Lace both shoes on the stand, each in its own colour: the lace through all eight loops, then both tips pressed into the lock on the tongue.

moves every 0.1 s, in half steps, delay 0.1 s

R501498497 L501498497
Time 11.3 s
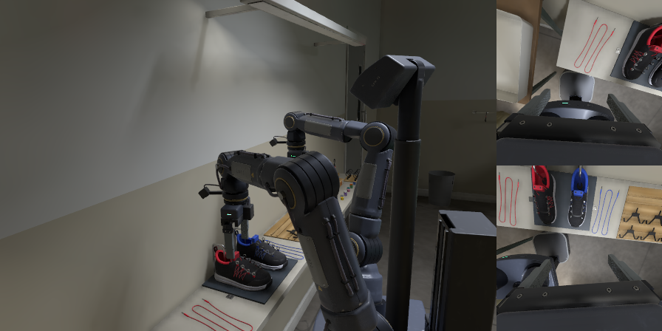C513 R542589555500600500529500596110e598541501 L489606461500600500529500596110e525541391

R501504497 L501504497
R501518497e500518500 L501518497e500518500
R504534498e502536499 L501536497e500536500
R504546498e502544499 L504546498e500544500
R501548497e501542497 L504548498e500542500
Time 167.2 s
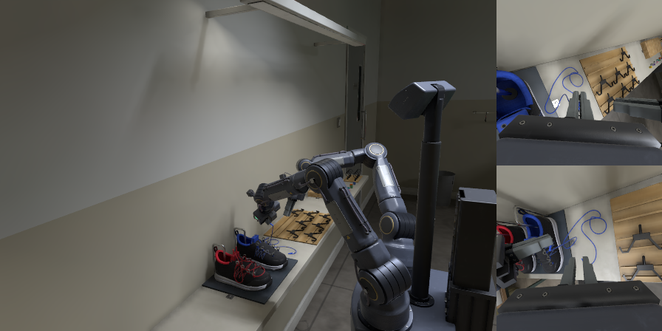C513 R537639601462591482551537578013e638578614 L516644593509575565575452546002e556567498

R521496458482502503500 L523524477500478474500
R516500456480504504500 L522520475501478473500
R511504454480504504500 L523516473501476473500
R506508454479504502500 L522514471500476474500
R500510454479504502500 L521512469500478474500
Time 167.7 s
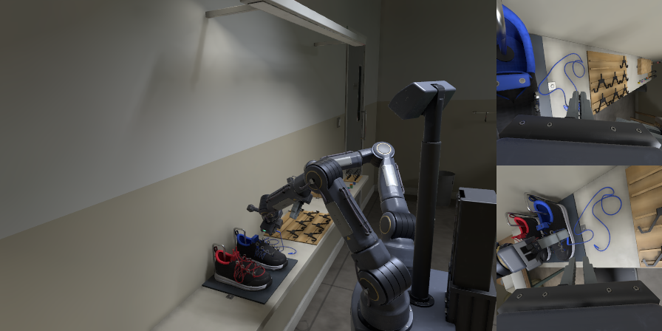C513 R542639590457584467552552568013e644578614 L522651587512572568548436560002e555566494

R497512453480504504500 L521510467499478472500
R494516455482504503500 L520506465499476472500
R492518456480502504500 L519502463500478474500
R488520457480502504500 L517498464501484482500e508488477
R488520462480504504500 L515496465502490488500
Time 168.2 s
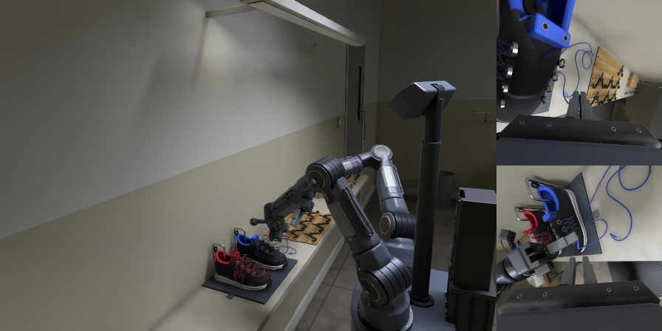C513 R541643578454576454552565555013e643582618 L527654579515570570517428567002e555563488

R492516471486504504500e488530523 L512496473
R495510483490502502500e492524517 L507496482
R499504492e497512508 L504496489
L502496495500500500500
hold
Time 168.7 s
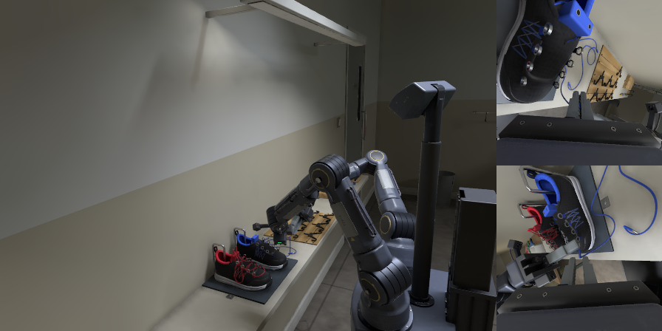C513 R538647572451568446551573545013e641588623 L530653573515568571510427568002e557561483

hold
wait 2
R497504493499504498500
R493510488499508494500
R493514483499508494500
R493514483500506496500
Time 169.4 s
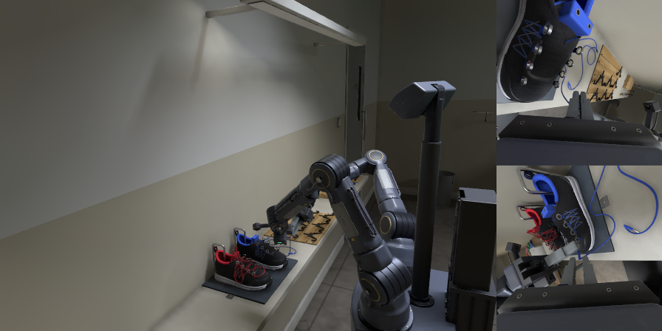C513 R537649571451569447554572543013e639587622 L530653573515568571510427568002e557561483

R496510486
R498506490
hold
hold
R501498497500500500487
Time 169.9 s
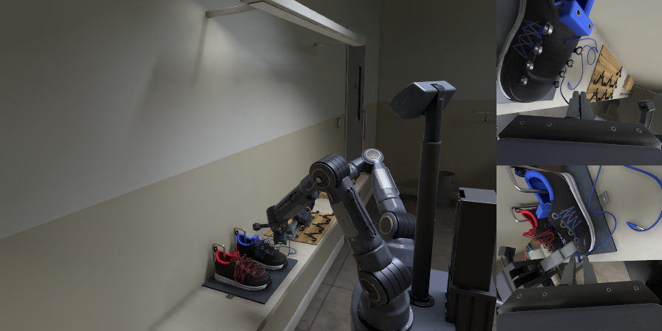C513 R536651568451570448557571542013e636586621 L530653573515568571510427568002e557561483

hold
hold
hold
hold
hold
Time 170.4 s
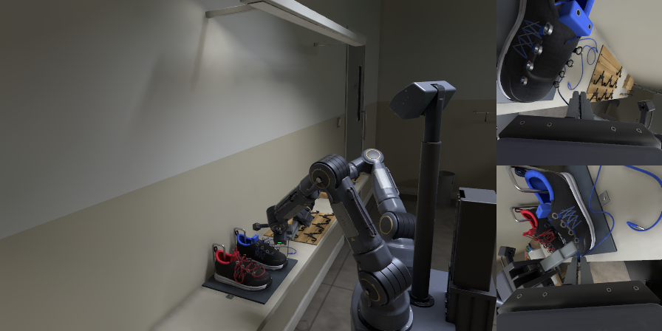C513 R536651568451570448557571542004e636586621 L530653573515568571510427568002e557561483

L501500497500500500510
hold
hold
hold
L499496498
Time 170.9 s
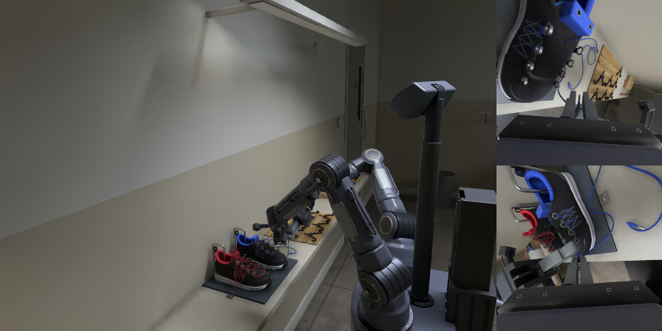C513 R536651568451570448557571542004e636586621 L530653573515568571510427568012e557561483

L490490491
L480484485499502503500
R500502500508490508500 L480484478496512511500
R499506503515480515500 L485488476494522516500
R500506504519476518500 L490492476491526519500
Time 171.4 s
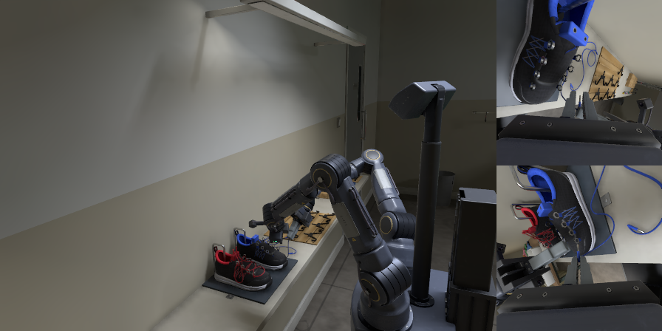C513 R536652569451570449552571547004e636587622 L526650569516571569518429568012e557561482

R499506503520476520500 L490492476492528521500
R499506503520474520500 L492492477492530523500
R497506503519474518500 L490494478492528521500
R497506503521476517500 L491494480490528522500
R497506503519476518500 L494494481490528522500
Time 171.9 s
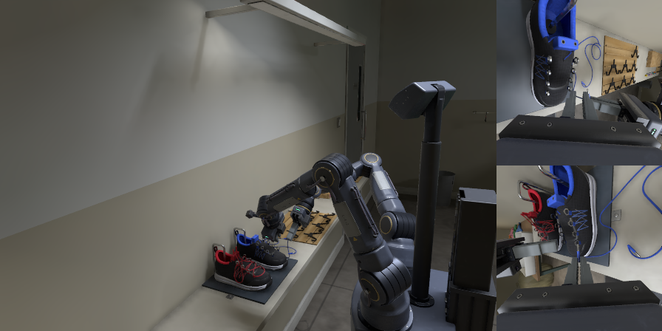C513 R535654570450571449525567569004e636591625 L523648564518579558549441565012e558560481

R497506503520474520500e497526514 L494494481492528521500
R498506505520476520500 L495498483492528521500
R497506503519476518500 L495498483492528521500
R497506503519476518500 L495498485492528521500
R495506504519476518500 L496500486492528521500
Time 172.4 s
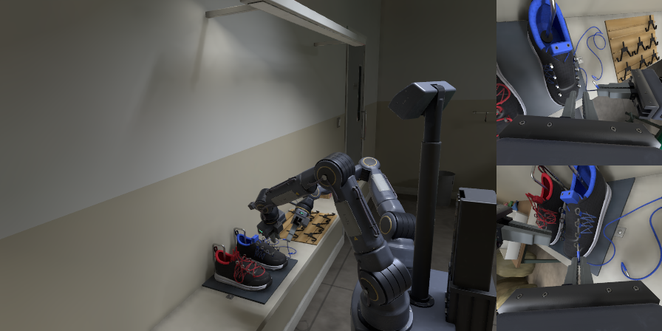C513 R534656571450571450496555583004e635597628 L521648559515587547575459552012e560560482

R495506504520476520500 L497500488492528521500
R494508502520476520500 L497500488490528522500
R496508502521476517500 L498500490490528522500e512496512
R494506502521474517500e494528511 L499502492492528521500e514496512
R494506502520474520500 L499504492492528521500
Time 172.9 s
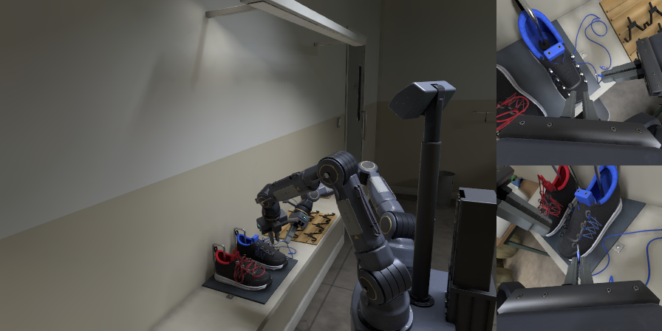C513 R532658573449571452465534587004e634604631 L520648556507593535594482530012e563559483

R495508504519476518500 L501504493492528521500
R496506502519476518500 L502502495492528521500
R496506502519476518500 L503504497492528523500
R494506502520476520500 L502506499492528523500
R494506501520476520500 L504506500492528521500
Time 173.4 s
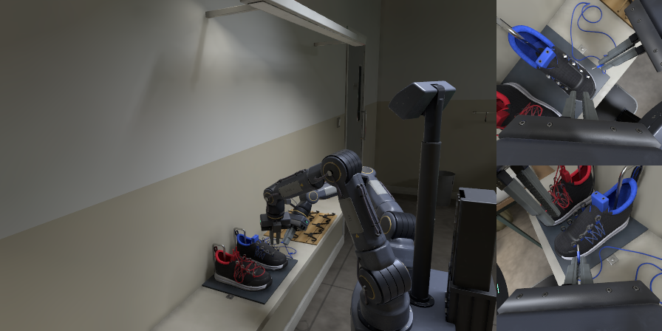C513 R531660574447570452443513581004e633609633 L520650556497596528600501507012e565558484

R494506501519476518500 L505506502490528522500
R494506501519474518500 L506506504490528522500
R494506501519474518500 L506508504492528521500
R495506498520476520500 L507510506492528521500
R495506498519476518500e493524505 L508510509492528521500
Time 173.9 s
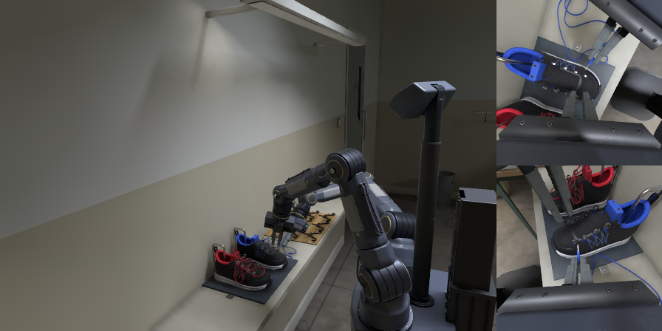C513 R529662575447570452425488565004e632615634 L521652557484596522596520479012e569558487

R495506498521476517500 L509510511492528521500
R493504499519478518500 L508510514492526521500
R497502497513482514500 L507508510494520516500
R499502498508488509500 L506504504497512508500
L503500501500506504500
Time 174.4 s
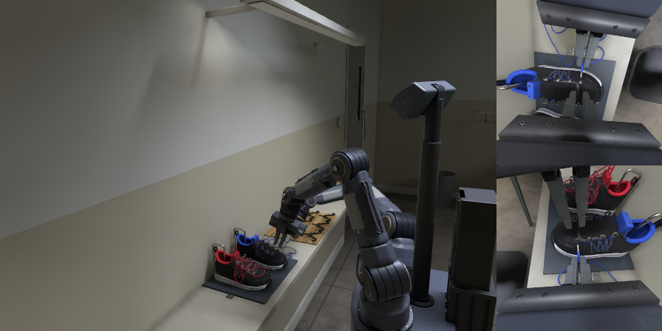C513 R527664575446569452418467546004e630621635 L523655561473594520583534456012e573558491

hold
hold
hold
R498500494 L498504496
R494502492e489508500 L497510497
R493498488 L495516498
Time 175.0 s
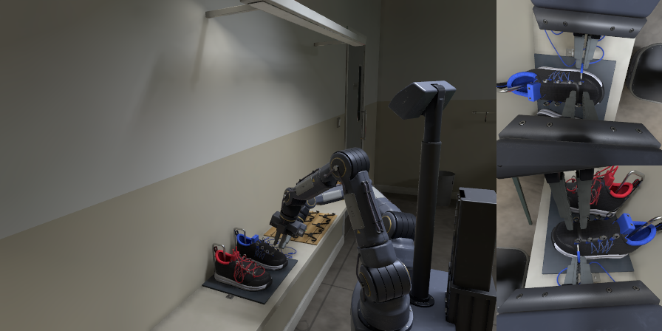C513 R527664575445569452417466545004e630621635 L523656561472594520582535455012e573558492

R494494485 L496518500
R494492481 L498516501
R495492478 L499510503
R496492480 L499506503
R495494485 L501504502
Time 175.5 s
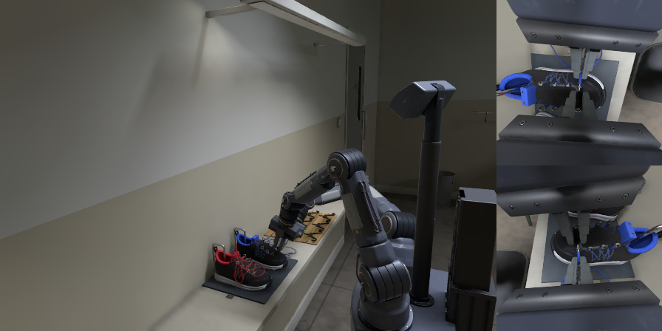C513 R525663570445569452417466545004e627620635 L522660562472594520582535455012e572559495

hold
hold
L501498497500500500488
hold
hold
hold
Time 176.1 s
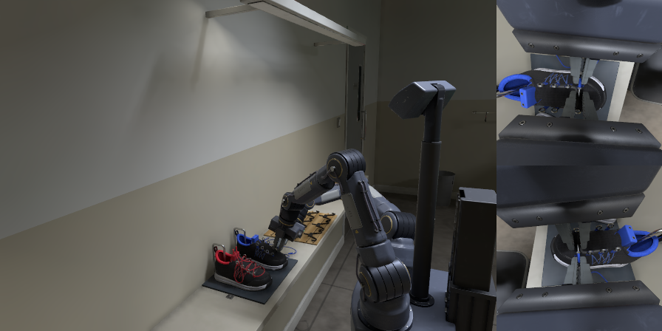C513 R524663569445569452417466545004e625619634 L522660562472594520582535455012e572559495

R501498497
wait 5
R499498498
hold
hold
hold
R499498498500500500510
R499498498500500500508
hold
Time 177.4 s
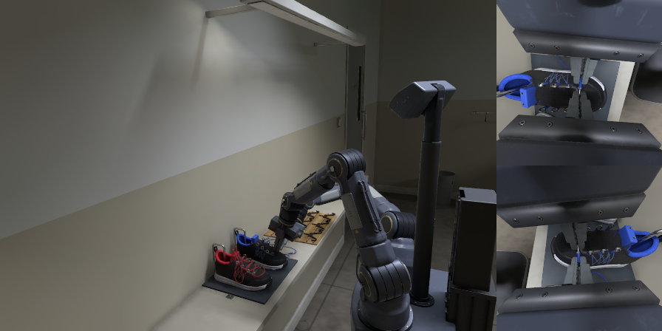C513 R524663569446569452417466544004e625619634 L522660562471594520582535455002e572559495

hold
hold
hold
R504496498 L499498494
R507490501 L496494486
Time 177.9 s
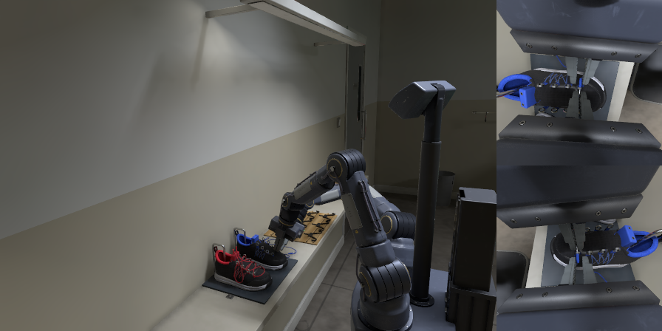C513 R524663569446569452417466545012e625619634 L522660562472594520582535455002e572559495

R512482503 L492492477
R515476504 L492490471
R513472501507502497500 L493488475507502495500
R508472494518508490500 L497490484517508488500
R503474486527510486500e470414465 L496490491525510487500
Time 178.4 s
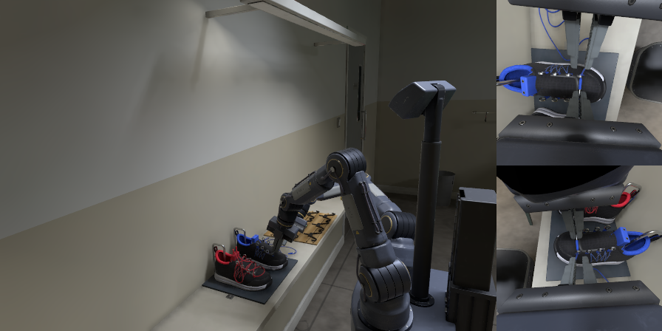C513 R527657571446572455417466545012e628615634 L520658557475594524583534455002e570558490

R496476480529512485500e460418458 L498490494529510485500
R493476479529512485500 L497490497529512485500
R489478479529512485500 L494492496529512485500
R486482478529512485500 L492492497529512485500
R482486479529512485500 L490492498529512485500
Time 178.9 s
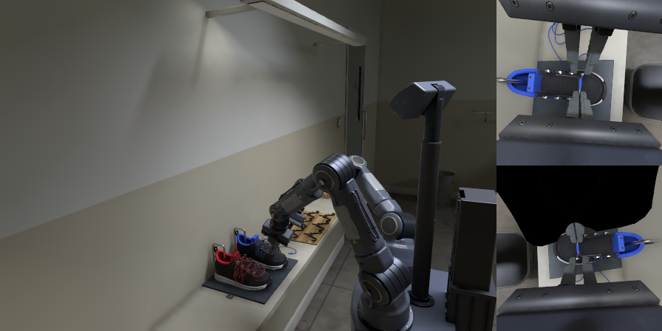C513 R525652566454587482417466545012e617593622 L519656556491587549583534455002e557559473

R480490480530512483500 L487492499528512484500
R477494482530512483500 L484492498530512483500
R479496487525510487500 L486494497525510487500
R486496493518506492500 L488494498520508491500e467524475
R495500498511504495500 L496496500511504495500e480514489
